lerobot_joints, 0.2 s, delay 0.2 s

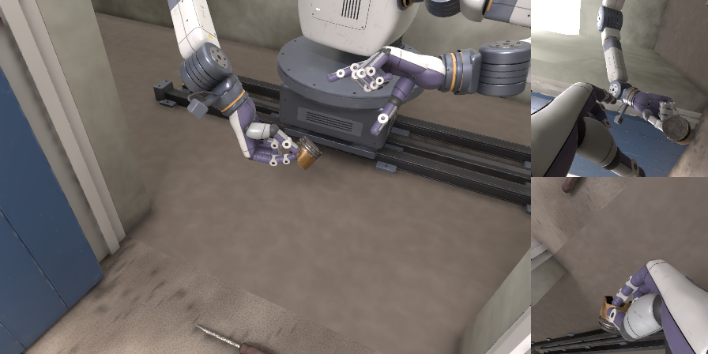R joints 100 6 -121 68 -22 50 -86, 540 159 306, -40 89 -19, 14 -15 -98, 0, tips 18 35 122, 17 52 122, 6 45 63, -10 43 56, -22 41 51. L joints 38 91 -42 122 -16 30 60, 478 236 418, 68 -43 -59, 13 87 -48, 72, tips 15 12 123, 15 -105 124, 7 -43 74, -10 -40 66, -21 -39 59. Torso joints 12. Base. Camera 1010 461 746, -58 -46 -67, -62 78 1
{"right_j1.pos": 100.3, "right_j2.pos": 5.5, "right_j3.pos": -120.9, "right_j4.pos": 68.4, "right_j5.pos": -22.0, "right_j6.pos": 50.1, "right_j7.pos": -86.1, "right_grip.pos": 0, "right_thumb_x.pos": 18.2, "right_thumb_y.pos": 35.2, "right_thumb_z.pos": 121.7, "right_index_x.pos": 17.1, "right_index_y.pos": 51.7, "right_index_z.pos": 122.0, "right_middle_x.pos": 6.4, "right_middle_y.pos": 45.2, "right_middle_z.pos": 62.6, "right_ring_x.pos": -10.0, "right_ring_y.pos": 43.3, "right_ring_z.pos": 55.6, "right_little_x.pos": -21.7, "right_little_y.pos": 41.4, "right_little_z.pos": 50.8, "left_j1.pos": 37.7, "left_j2.pos": 90.7, "left_j3.pos": -41.8, "left_j4.pos": 122.1, "left_j5.pos": -16.3, "left_j6.pos": 30.4, "left_j7.pos": 59.6, "left_grip.pos": 75, "left_thumb_x.pos": 15.3, "left_thumb_y.pos": 12.4, "left_thumb_z.pos": 123.0, "left_index_x.pos": 15.0, "left_index_y.pos": -105.4, "left_index_z.pos": 123.7, "left_middle_x.pos": 6.5, "left_middle_y.pos": -43.4, "left_middle_z.pos": 73.9, "left_ring_x.pos": -9.8, "left_ring_y.pos": -40.2, "left_ring_z.pos": 65.9, "left_little_x.pos": -21.1, "left_little_y.pos": -39.1, "left_little_z.pos": 59.5, "t1.pos": 12.4, "forward.pos": 0.0, "left.pos": 0.0, "turn_left.pos": 0.0}

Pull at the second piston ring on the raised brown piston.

{"right_j1.pos": 100.5, "right_j2.pos": 5.5, "right_j3.pos": -120.8, "right_j4.pos": 68.4, "right_j5.pos": -21.9, "right_j6.pos": 50.3, "right_j7.pos": -86.0, "right_grip.pos": 0, "right_thumb_x.pos": 20.5, "right_thumb_y.pos": 66.7, "right_thumb_z.pos": 104.6, "right_index_x.pos": 22.7, "right_index_y.pos": 26.3, "right_index_z.pos": 105.5, "right_middle_x.pos": 6.4, "right_middle_y.pos": 44.4, "right_middle_z.pos": 63.2, "right_ring_x.pos": -10.1, "right_ring_y.pos": 43.6, "right_ring_z.pos": 55.4, "right_little_x.pos": -21.3, "right_little_y.pos": 41.3, "right_little_z.pos": 50.8, "left_j1.pos": 37.9, "left_j2.pos": 91.0, "left_j3.pos": -42.6, "left_j4.pos": 122.1, "left_j5.pos": -25.7, "left_j6.pos": 35.8, "left_j7.pos": 70.5, "left_grip.pos": 75, "left_thumb_x.pos": 15.3, "left_thumb_y.pos": 12.4, "left_thumb_z.pos": 123.0, "left_index_x.pos": 15.7, "left_index_y.pos": -105.9, "left_index_z.pos": 123.7, "left_middle_x.pos": 6.6, "left_middle_y.pos": -43.5, "left_middle_z.pos": 73.6, "left_ring_x.pos": -9.9, "left_ring_y.pos": -40.2, "left_ring_z.pos": 65.5, "left_little_x.pos": -21.6, "left_little_y.pos": -39.1, "left_little_z.pos": 59.6, "t1.pos": 11.6, "forward.pos": 0.0, "left.pos": 0.0, "turn_left.pos": 0.0}
